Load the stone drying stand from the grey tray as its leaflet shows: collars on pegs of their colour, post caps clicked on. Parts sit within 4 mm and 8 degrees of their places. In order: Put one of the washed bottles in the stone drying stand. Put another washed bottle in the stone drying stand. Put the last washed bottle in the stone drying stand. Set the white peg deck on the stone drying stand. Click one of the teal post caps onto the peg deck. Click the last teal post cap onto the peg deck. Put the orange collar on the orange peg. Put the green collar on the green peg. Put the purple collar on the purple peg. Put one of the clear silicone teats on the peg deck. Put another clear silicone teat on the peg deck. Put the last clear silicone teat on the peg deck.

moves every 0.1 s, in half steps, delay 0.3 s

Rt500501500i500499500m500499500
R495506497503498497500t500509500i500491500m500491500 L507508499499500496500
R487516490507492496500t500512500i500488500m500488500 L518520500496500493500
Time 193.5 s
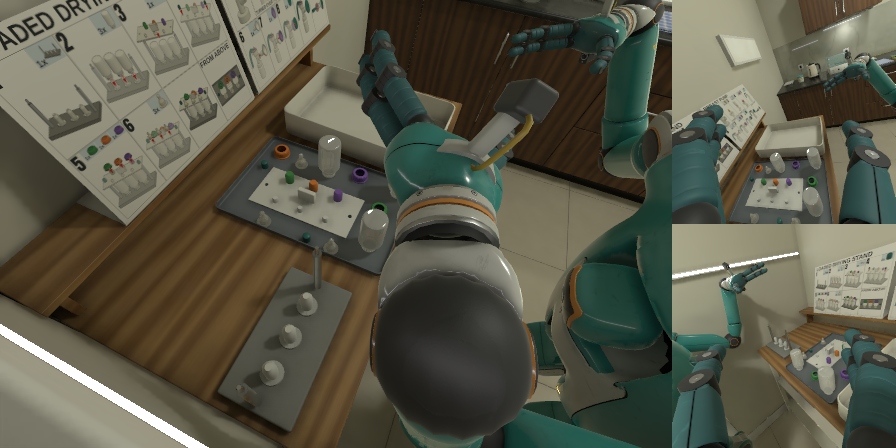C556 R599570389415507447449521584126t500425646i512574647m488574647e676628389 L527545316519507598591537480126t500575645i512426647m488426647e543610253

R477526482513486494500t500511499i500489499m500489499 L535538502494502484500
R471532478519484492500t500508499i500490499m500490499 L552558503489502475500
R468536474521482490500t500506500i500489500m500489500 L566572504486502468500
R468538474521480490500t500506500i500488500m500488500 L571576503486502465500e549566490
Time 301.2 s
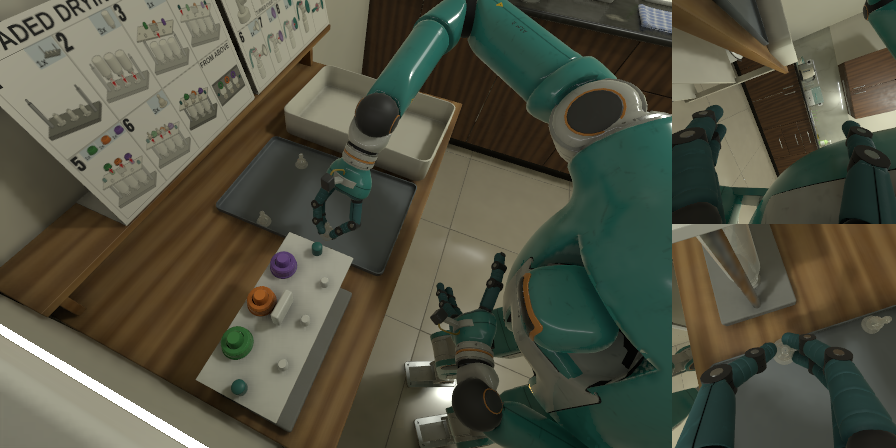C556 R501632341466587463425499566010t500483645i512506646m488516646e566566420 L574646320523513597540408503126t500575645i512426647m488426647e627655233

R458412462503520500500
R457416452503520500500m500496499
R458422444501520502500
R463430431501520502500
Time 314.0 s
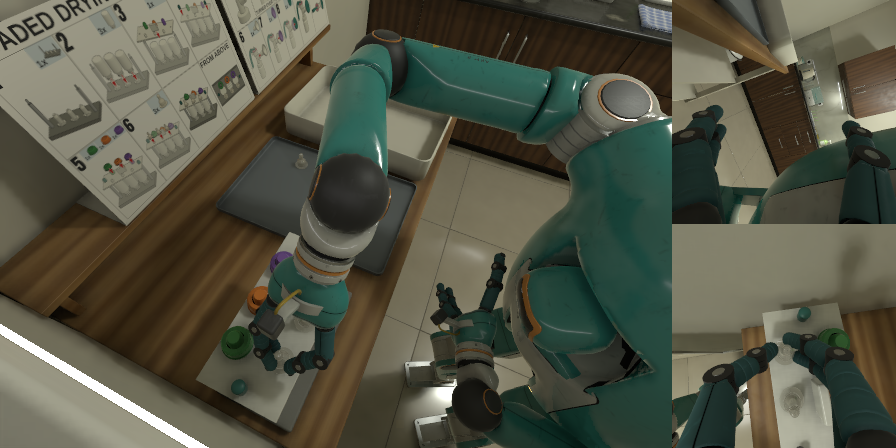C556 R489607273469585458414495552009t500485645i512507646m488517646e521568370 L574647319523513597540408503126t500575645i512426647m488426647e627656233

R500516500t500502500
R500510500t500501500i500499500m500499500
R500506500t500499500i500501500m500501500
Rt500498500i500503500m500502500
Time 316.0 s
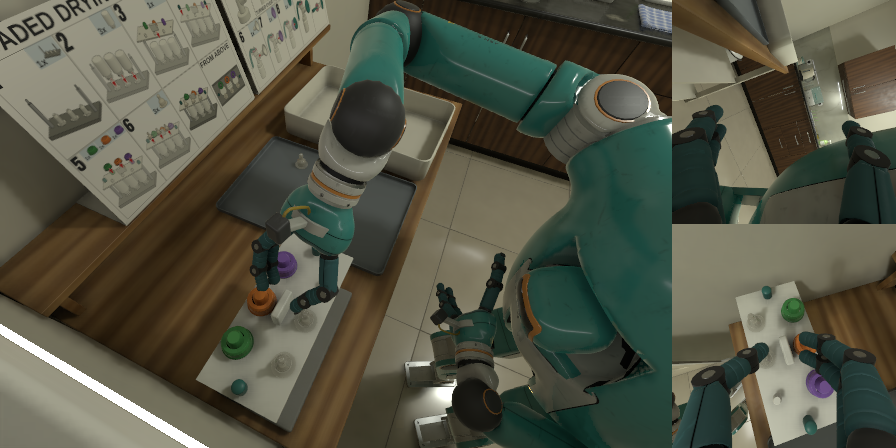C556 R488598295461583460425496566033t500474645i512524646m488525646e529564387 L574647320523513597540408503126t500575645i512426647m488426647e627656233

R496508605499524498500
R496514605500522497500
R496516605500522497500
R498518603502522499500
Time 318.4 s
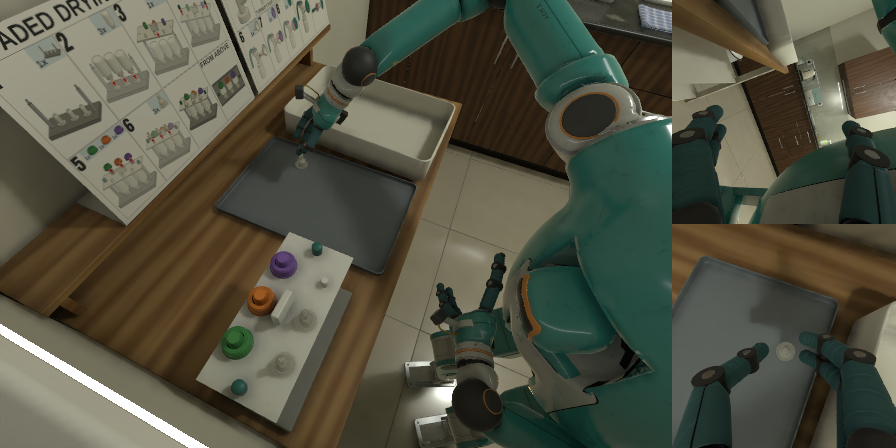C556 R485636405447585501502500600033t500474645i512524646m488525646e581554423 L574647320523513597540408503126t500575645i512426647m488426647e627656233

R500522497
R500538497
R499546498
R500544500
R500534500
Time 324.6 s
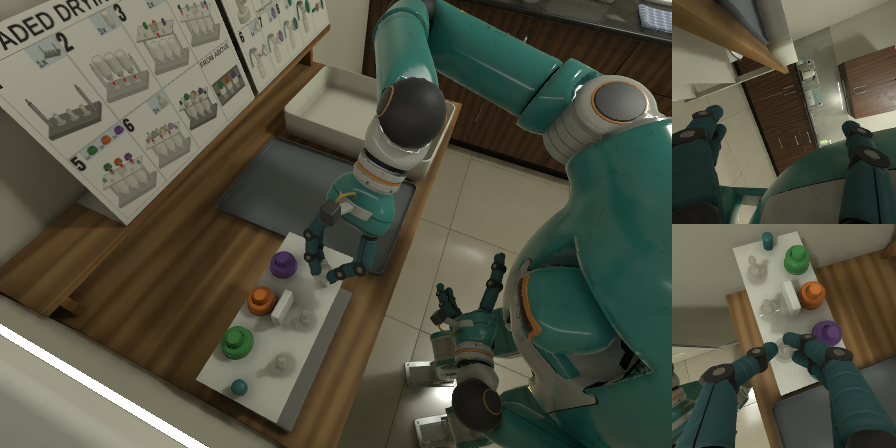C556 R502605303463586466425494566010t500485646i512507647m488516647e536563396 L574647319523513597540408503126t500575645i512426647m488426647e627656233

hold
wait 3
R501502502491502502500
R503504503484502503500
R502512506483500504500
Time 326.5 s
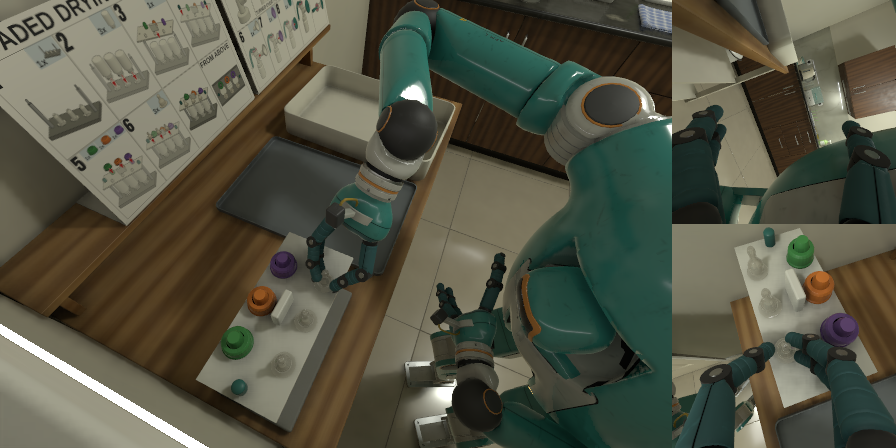C556 R502611304460580455426500567017t500480646i512510647m488519647e541569403 L574647320523513597540408503126t500575645i512426647m488426647e627656233

R503486503
R508472506t500495500i500506500m500504500
R524454516t500487500i500514500m500513500
R539440525t500481500i500520500m500520500
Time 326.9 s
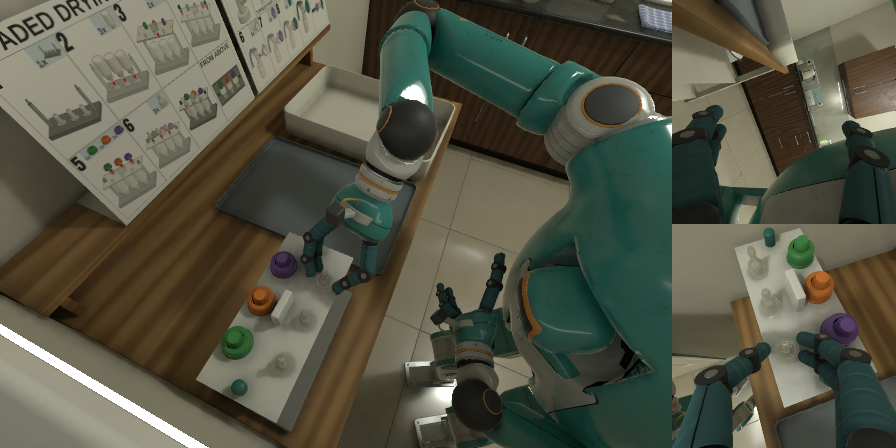C556 R502611304460580455426500567029t500476646i512522647m488523647e541569403 L574647320523513597540408503126t500575645i512426647m488426647e627656233

R545428525
R542420519
R537418513
R535422510e523458509
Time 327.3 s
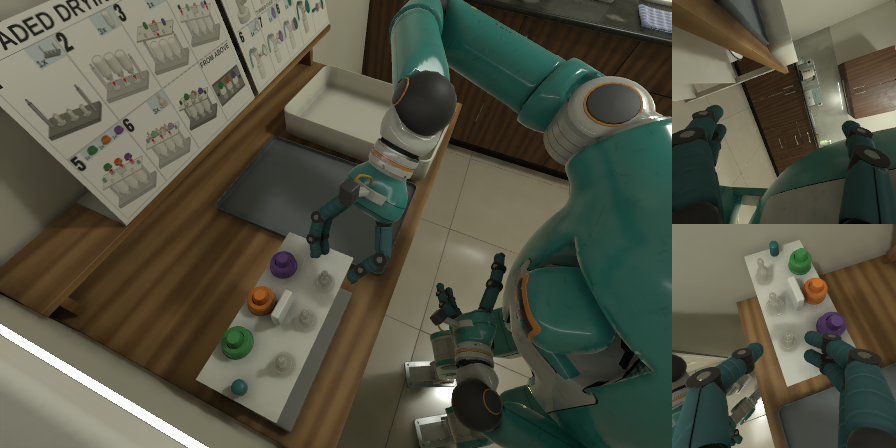C556 R507602307460580455426500567052t500465646i512534647m488534647e545563406 L574647319523513597540408503126t500575645i512426647m488426647e627656233

R530434508e521462506
R525454505
R515484503
R506504500
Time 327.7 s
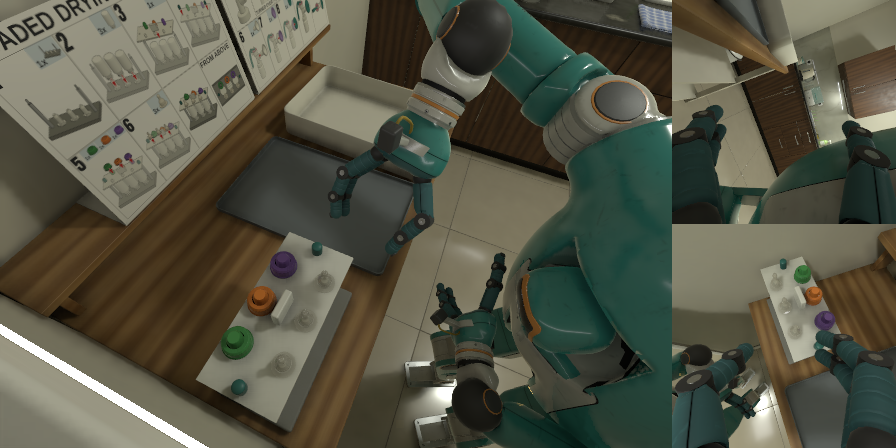C556 R516584310460580455425500567069t500457646i512543647m488543647e551553409 L574647320523513597540408503126t500575645i512426647m488426647e627656233

R502508499
hold
hold
hold
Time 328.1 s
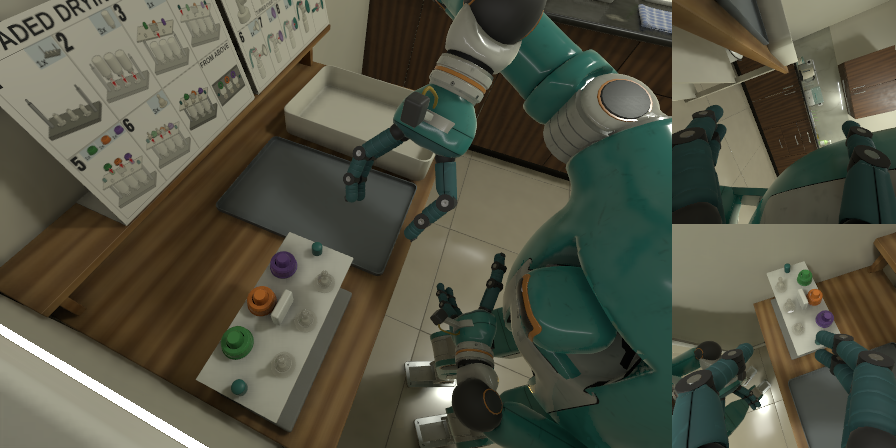C556 R520579311460580455425500566069t500457646i512543647m488543647e553550409 L574647320523513597539408503126t500575645i512426647m488426647e627656233

hold
hold
hold
hold
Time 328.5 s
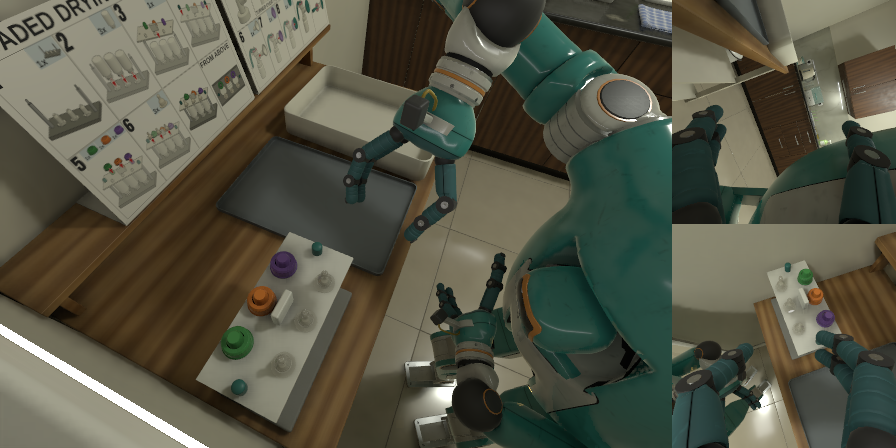C556 R520580311460580455425500566069t500457646i512543647m488543647e553550409 L574647320523513597540408503126t500575645i512426647m488426647e627656233

hold
hold
hold
hold
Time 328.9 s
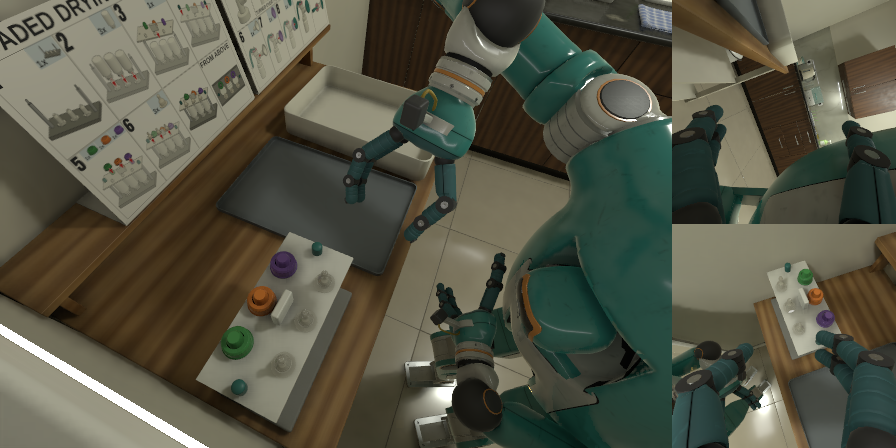C556 R520580311460580455425500566069t500457646i512543647m488543647e553551409 L574647320523513597540408503126t500575645i512426647m488426647e627656233

done
